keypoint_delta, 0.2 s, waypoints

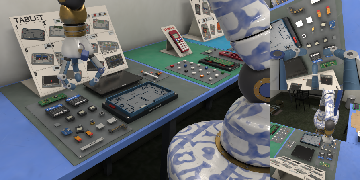R -164 315 672, 0 100 -2, -100 0 9, 48, tips 0 -33 136, 28 16 136, -27 16 136. Base. Camera 419, 0 45 89, 100 1 0

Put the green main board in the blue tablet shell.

R451524532498501482498500521t500498499i502501499m498501499 B500500500
